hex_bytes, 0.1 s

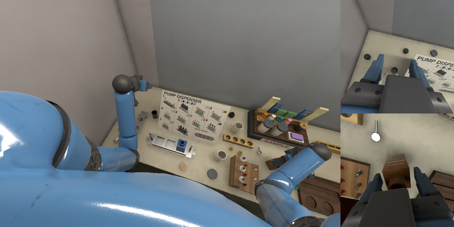R 646 796 157, 0 100 0, 99 0 17, 76. L -141 531 514, 19 71 68, 96 0 -27, 61. Base. Head 18 58. Camera 1688, 0 85 52, 100 0 0

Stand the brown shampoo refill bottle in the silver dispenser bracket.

8008008078008008007D480080080080080080058F800800800800800
